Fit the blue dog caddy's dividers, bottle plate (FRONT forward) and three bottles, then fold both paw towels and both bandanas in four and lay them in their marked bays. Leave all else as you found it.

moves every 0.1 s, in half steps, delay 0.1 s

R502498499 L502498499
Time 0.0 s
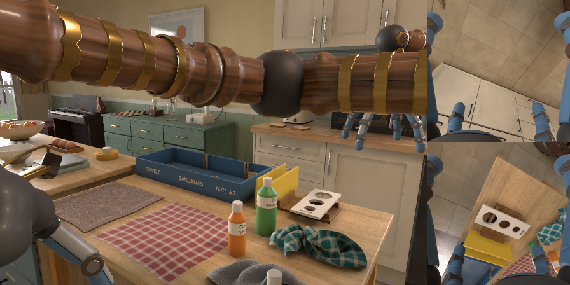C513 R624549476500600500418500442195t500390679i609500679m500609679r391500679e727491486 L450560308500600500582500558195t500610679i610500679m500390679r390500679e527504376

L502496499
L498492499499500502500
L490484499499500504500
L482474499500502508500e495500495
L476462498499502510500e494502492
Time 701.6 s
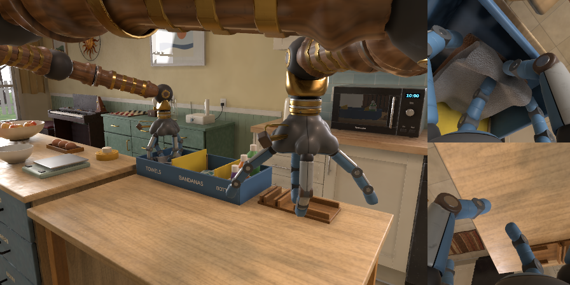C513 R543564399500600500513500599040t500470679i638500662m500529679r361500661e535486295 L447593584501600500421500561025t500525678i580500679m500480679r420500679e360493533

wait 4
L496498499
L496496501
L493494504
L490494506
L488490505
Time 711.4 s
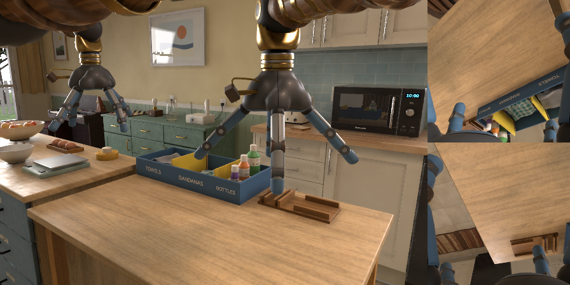C513 R529544398500600500513500599195t500390679i646500657m500610679r354500658e534475293 L410539489500600500412500547195t500610679i644500659m500391679r354500657e315449529

hold
hold
hold
hold
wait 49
done
